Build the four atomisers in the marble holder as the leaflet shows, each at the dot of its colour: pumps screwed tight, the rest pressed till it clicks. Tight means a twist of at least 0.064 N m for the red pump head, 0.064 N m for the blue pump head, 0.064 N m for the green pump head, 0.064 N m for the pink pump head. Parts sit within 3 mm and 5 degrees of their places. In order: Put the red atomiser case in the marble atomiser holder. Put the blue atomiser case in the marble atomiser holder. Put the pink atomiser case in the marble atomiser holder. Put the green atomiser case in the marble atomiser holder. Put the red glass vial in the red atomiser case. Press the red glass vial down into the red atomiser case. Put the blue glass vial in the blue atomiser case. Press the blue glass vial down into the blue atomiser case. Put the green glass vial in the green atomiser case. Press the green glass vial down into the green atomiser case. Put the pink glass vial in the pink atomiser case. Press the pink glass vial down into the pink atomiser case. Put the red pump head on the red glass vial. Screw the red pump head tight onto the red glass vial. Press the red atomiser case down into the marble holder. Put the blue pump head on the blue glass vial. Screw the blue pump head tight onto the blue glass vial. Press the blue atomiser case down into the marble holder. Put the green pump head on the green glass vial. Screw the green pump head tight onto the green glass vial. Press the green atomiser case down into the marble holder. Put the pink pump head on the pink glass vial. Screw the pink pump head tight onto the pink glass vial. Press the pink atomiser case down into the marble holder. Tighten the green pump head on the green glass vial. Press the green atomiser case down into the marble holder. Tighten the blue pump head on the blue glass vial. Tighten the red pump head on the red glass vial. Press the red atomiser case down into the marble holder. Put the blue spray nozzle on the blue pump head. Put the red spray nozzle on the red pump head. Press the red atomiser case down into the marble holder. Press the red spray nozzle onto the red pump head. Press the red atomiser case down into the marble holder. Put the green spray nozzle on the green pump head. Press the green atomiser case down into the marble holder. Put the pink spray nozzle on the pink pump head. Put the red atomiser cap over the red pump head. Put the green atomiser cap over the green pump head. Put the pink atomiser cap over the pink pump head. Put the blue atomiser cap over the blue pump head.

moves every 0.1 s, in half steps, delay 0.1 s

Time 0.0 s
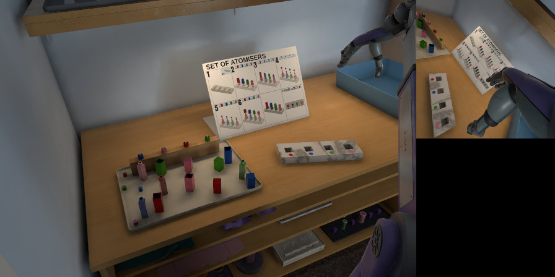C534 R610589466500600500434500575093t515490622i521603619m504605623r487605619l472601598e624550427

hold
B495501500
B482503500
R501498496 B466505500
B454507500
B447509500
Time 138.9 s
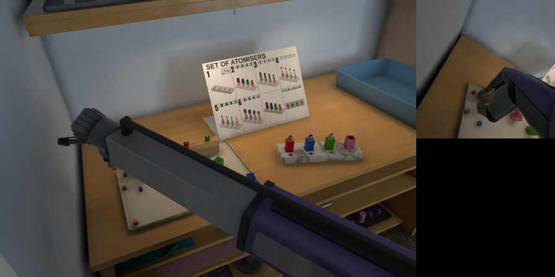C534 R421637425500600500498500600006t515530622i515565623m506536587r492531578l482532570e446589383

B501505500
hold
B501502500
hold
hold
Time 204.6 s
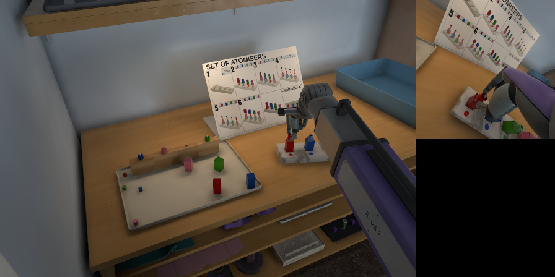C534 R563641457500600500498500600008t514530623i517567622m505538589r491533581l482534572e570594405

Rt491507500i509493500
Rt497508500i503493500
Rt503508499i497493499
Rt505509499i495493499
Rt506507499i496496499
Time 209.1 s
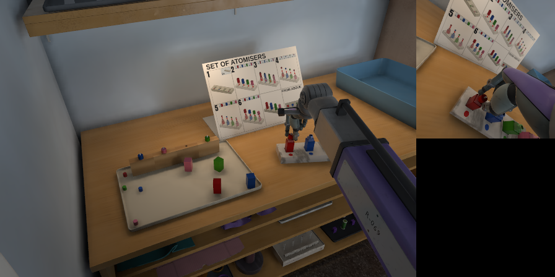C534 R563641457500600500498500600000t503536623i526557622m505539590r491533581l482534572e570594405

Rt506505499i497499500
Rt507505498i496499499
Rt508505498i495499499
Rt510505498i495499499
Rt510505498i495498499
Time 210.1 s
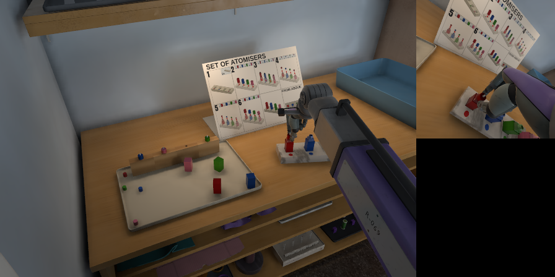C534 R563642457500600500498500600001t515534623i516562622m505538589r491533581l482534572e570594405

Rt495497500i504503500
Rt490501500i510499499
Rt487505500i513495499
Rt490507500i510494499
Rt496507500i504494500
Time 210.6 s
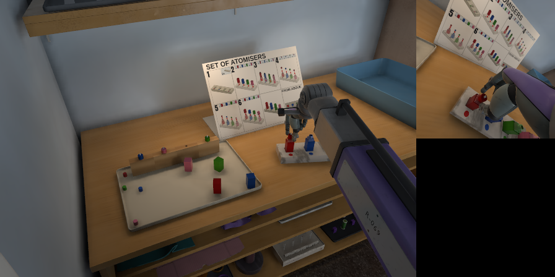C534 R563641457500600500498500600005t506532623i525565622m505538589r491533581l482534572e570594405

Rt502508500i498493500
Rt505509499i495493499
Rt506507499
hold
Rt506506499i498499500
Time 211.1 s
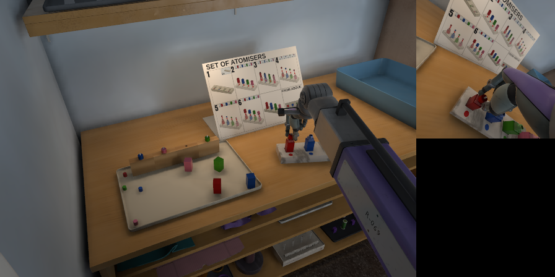C534 R563641457500600500498500600000t504536624i525556622m505539590r491533581l482534572e570594405

Rt507505498i497500499
Rt508505498i496500499
Rt509505498i495500499
Rt509505498i495499499
Rt508506498i495498499
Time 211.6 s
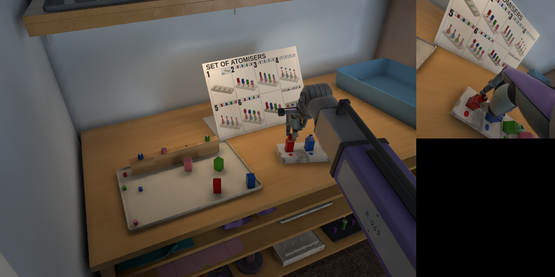C534 R563642457500600500498500600000t508535623i521560622m505538589r491533581l482534572e570594405

Rt507506498
Rt504500499i498501500
Rt503497499i499504500
Rt502496500i500505500
Rt498497500i502504500
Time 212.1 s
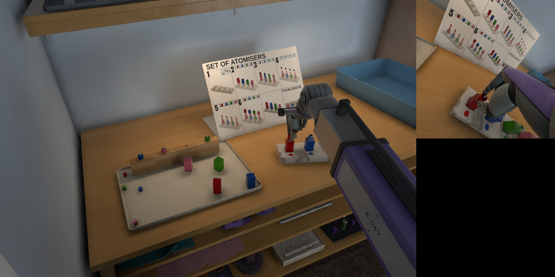C534 R563642457500600500498500600002t515533623i516564622m505538589r491533581l482534572e570594405

Rt491499500i507501500
R501500498t486504500i511496500
Rt487506500i512493500
Rt493507500i506493500
Rt500507499i500493499
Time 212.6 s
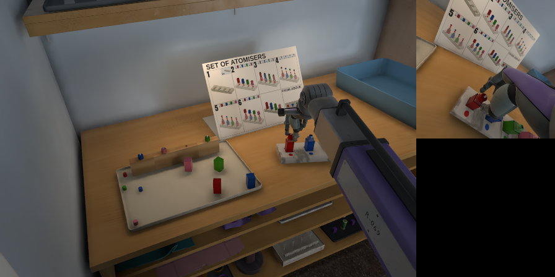C534 R563642457500600500498500600003t503533623i527564623m505538589r491533581l482534572e570595405

Rt505509499i496493499
Rt506509499i496494499
Rt506506499i497497499
Ri498499500
Rt507505499i497499500
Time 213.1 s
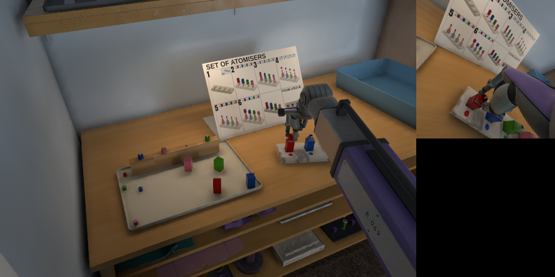C534 R563642457500600500498500600000t504536623i525556622m505539590r491533581l482534572e570595405

Rt508505498i496500499
Rt509505498i495499499
Rt509505498i495499499
Rt508505498i495497499
Rt508506498
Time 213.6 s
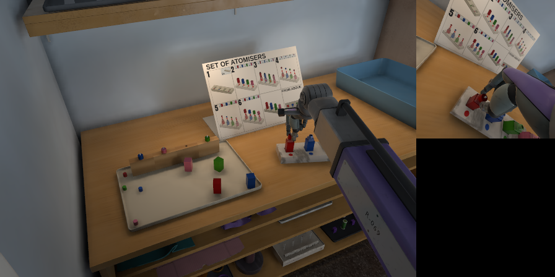C534 R563642457500600500498500600000t510535623i520561622m505538589r491533581l482534572e570595405

Rt506506498
Rt503498500i499502500
Rt501495500i499505500
Rt499496500i500505500
Rt494498500i505503500
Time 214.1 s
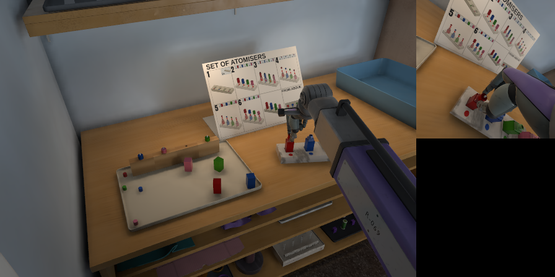C534 R563642457500600500498500600004t516532623i515565622m505538589r491533581l482534572e570595405

Rt489502500i511499500
Rt487506500i513495500
Rt491508500i509493500
Rt497508499i502493499
Rt503508499i497493499
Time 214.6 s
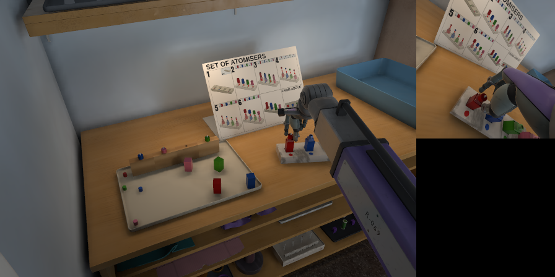C534 R563642457500600500498500600003t503533623i528564623m505538589r491533581l482534572e570595405

Rt505509498i495493498
Rt506507499i497496499
Rt505506499i497498500
Rt506505499
Rt507505498i496499499
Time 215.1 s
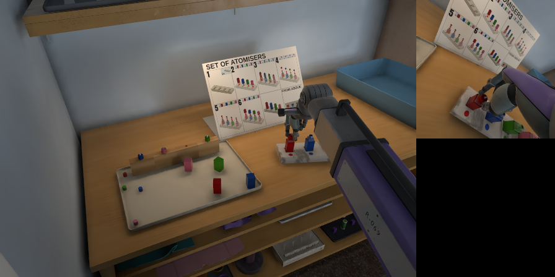C534 R563642457500600500498500600000t504536623i525557622m505539590r491533581l482534572e570595405

Rt508505498i495499499
Rt509505498i495499499
Rt509505498i495498499
Rt508506498
Rt507506498
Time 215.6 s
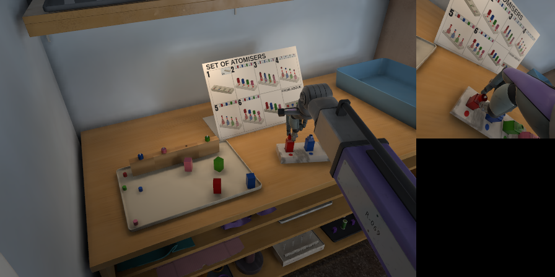C534 R563642457500600500498500600000t510535623i519562622m505538589r491533581l482534572e570595405

Rt504499500i499502500
Rt502496499i498505500
Rt501496500i499505500
Rt496497500i502503500
Rt490500500i508500500
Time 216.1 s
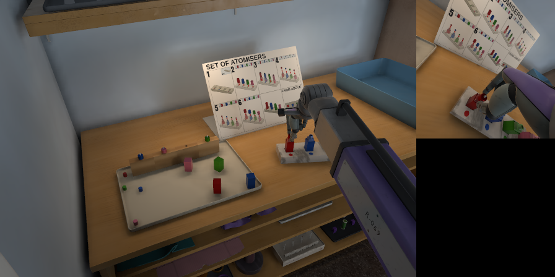C534 R563642457500600500498500600005t516532623i515565622m505538589r491533581l482534572e570595405

Rt486504500i512496500
Rt488507500i512494500
Rt495508500i506493500
Rt501508499i499493499
Rt505509499i495492499
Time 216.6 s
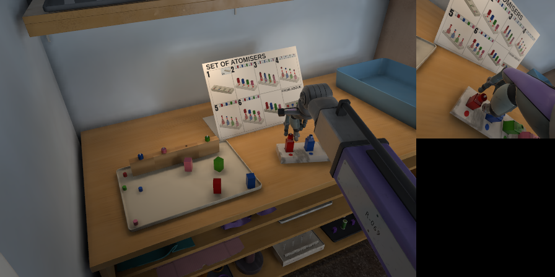C534 R563642457500600500498500600000t501535623i529562622m505538589r491533581l482534572e570595405

Rt507507499
Ri497497499
Ri498499500
Rt507505498i497499499
Rt508505498i496500499
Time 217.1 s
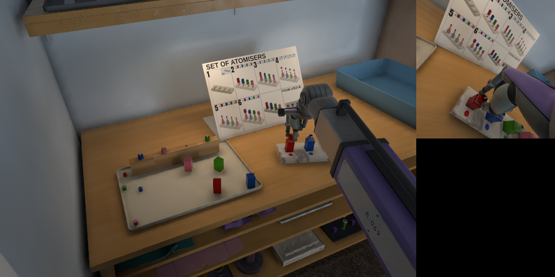C534 R563642457500600500498500600000t504536624i525557622m505539590r491533581l482534572e570595405

Rt509505498i495499499
Rt509505498i495498499
Rt509505498i495497499
Rt508506498
Rt505500499i498501500
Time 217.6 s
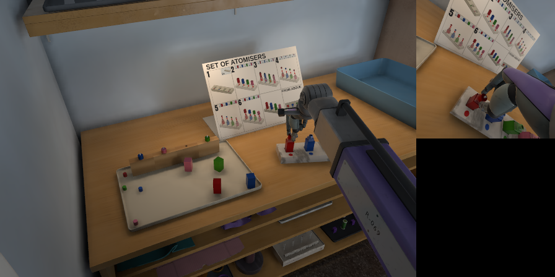C534 R563642457500600500498500600001t512534623i518562622m505538589r491533581l482534572e570595405

Rt502497499i499503500
Rt501495500i499505500
Rt498496500i501504500
Rt493499500i506502500
Rt488503500i511498500
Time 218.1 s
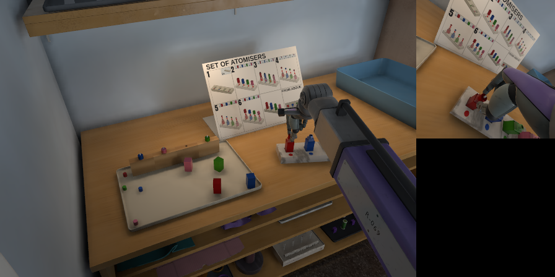C534 R563642457500600500498500600007t515530622i515566622m505538589r491533581l482534572e570595405

Rt487507500i512494500
Rt492507500i508493500
Rt499508500i502493500
Rt504508499i497493499
Rt505509499i495493499
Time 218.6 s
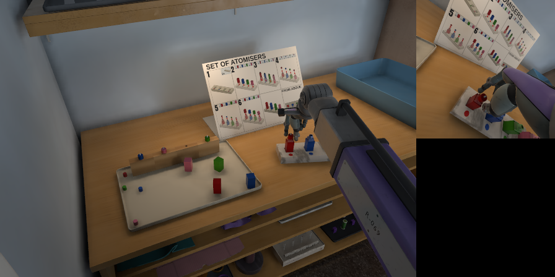C534 R563642457500600500498500600000t502535623i529560622m505538590r491533581l482534572e570595405

Rt505507499i496496499
Rt505506499i497499500
Rt507505499
Rt508505498i497500499
Rt509505498i496500499
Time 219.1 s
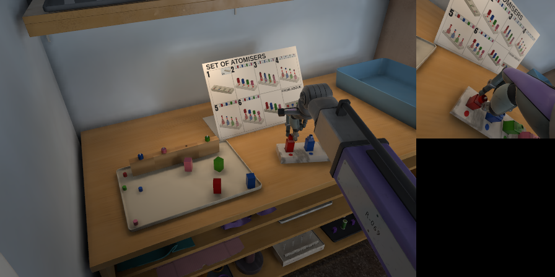C534 R563642457500600500498500600000t504536623i524557622m505539590r491533581l482534572e570595405

Rt509505498i495500499
Rt509505498i495498499
Rt508506498i496497499
Rt507506498
Rt503499499i498502500
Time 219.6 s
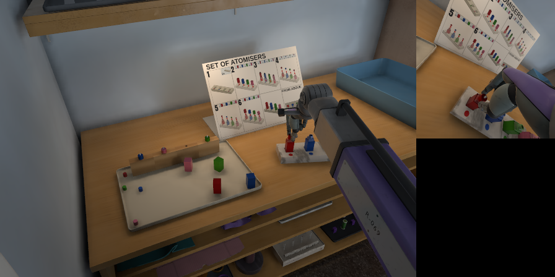C534 R563642457500600500498500600001t513534623i517562622m505538589r491533581l482534572e570595405

Rt502496500i499505500
Rt500496500
Rt495498500i504503500
R500500500t490501500i510499500
Rt487505500i513495500
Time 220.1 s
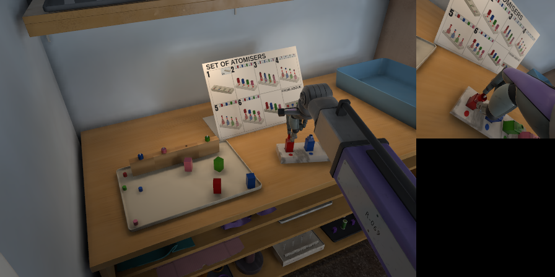C534 R563642457500600500498500600007t515531623i515566622m505538589r491533581l482534572e570595405

Rt490507500i510493500
Rt496507499i504493499
R501498498t502508499i498493499
Rt505509499i495493499
Rt506507499i496496499
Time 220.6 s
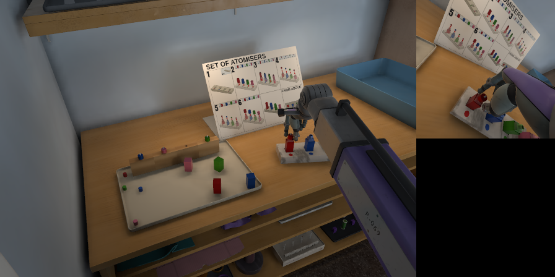C534 R563642457500600500498500600000t502536623i528558622m505538589r491533581l482534572e570595405

Rt505506499
Rt506506499i498499500
Rt507505498i497500499
Rt508505498i495500499
Rt509505498i495500499
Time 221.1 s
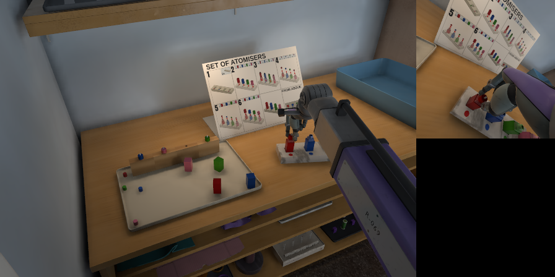C534 R563642457500600500498500600000t505536623i524558622m505539590r491533581l482534572e570595405

Rt509505498i495498499
Rt508505498i495496499
Rt507505498
Rt504499500i498501500
Rt502497500i499504500
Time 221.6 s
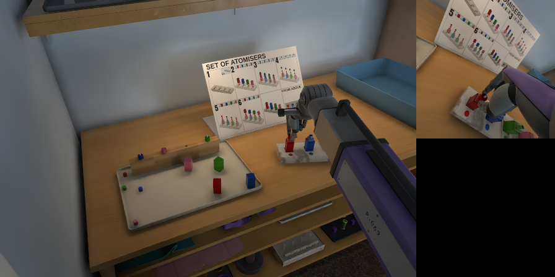C534 R563642457500600500498500600001t514534623i516563622m505538589r491533581l482534572e570595405

Rt501496500i499505500
Rt497497500i502504500
Rt492499500i508501500
Rt487504500i512497500
Rt487507500i512494500
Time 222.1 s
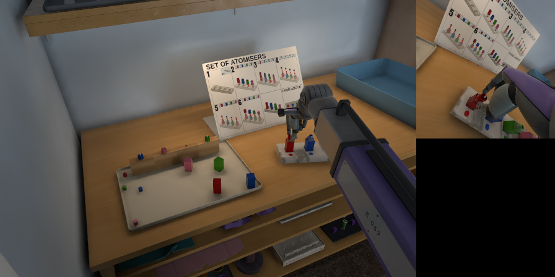C534 R563642457500600500498500600007t514530623i516567622m505538589r491533581l482534572e570595405

Rt493507499i506493499
Rt500507499i500493499
Rt505509499i496492499
Rt506509499i496493499
Rt505506499i497497499
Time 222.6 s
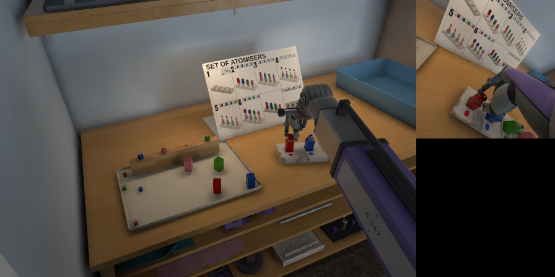C534 R563642457500600500498500600000t503536623i527558622m505538590r491533581l482534572e570595405

Rt505506499i497499500
Rt507505498i497499499
Rt508505498i496500499
Rt509505498i495499499
Rt509505498i495498499
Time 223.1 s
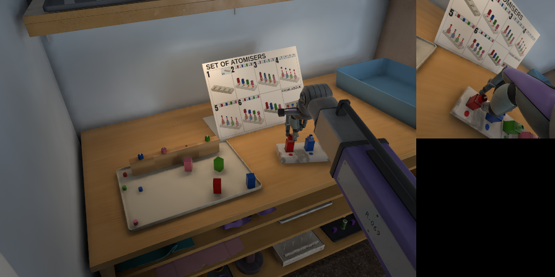C534 R563642457500600500498500600000t506536623i523559622m505538589r491533581l482534572e570595405

Rt508505498i495497499
Rt508506498
Rt506506498
Rt503498499i499503500
Rt501495499i499505500
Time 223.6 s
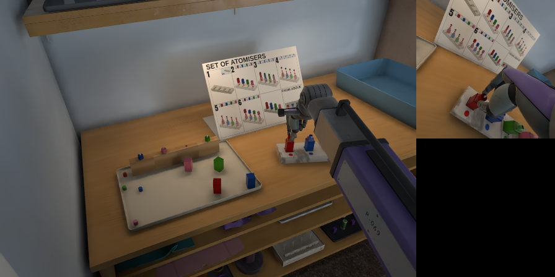C534 R563642457500600500498500600001t515534623i516563622m505538589r491533581l482534572e570595405

Rt499496500i500505500
Rt494498500i505502500
Rt488502500i510498500
Rt486506500i512495500
Rt491507500i509493500
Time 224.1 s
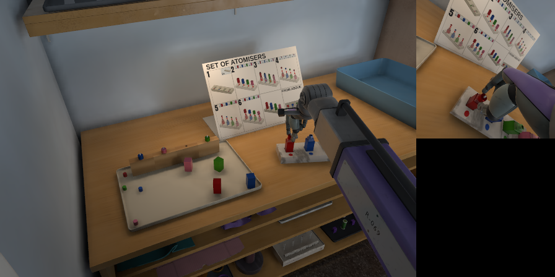C534 R563642457500600500498500600007t512530622i519567622m505538589r491533581l482534572e570595405

Rt498508500i503493500
Rt504508499i498493499
Rt505509499i495493499
Rt506507499i496496499
Rt505506499
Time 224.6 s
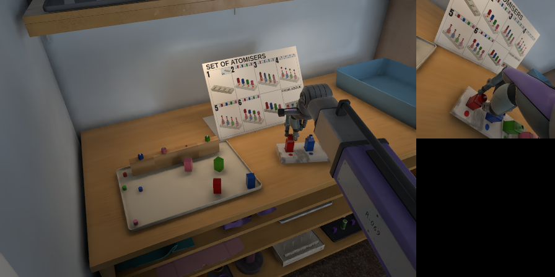C534 R563642457500600500498500600000t503537623i527557622m505539590r491533581l482534572e570595405

Rt506505499i497499500
Rt507505498i496500499
Rt509505498i496500499
Rt509505498i495499499
Rt509505498i495498499
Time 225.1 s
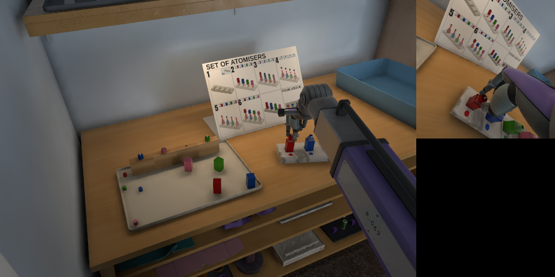C534 R563642457500600500498500600000t506535623i522559622m505538589r491533581l482534572e570595405

Rt508505498
Rt508506498i498496499
Rt504499500i499502500
Rt502495500i499505500
Ri499506500
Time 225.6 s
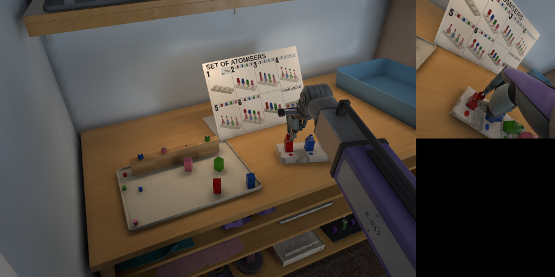C534 R563642457500600500498500600000t516535622i516562622m505538589r491533581l482534572e570595405

R500500500t496496500i502504500
Rt490500500i508500500
Rt486504500i512496500
Rt488507500i512494500
Rt495508500i506493500
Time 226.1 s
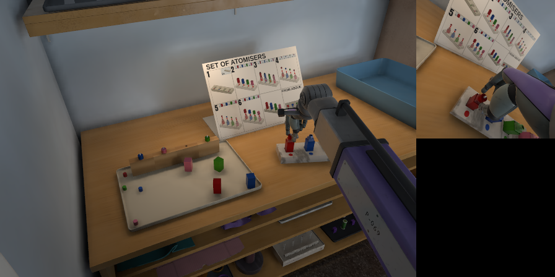C534 R563642457500600500498500600006t507531623i523566622m505538589r491533581l482534572e570595405

Rt501508499i499493499
Rt505509499i495492499
Rt506507499
Rt506506499i497497499
Rt506506499i497499500
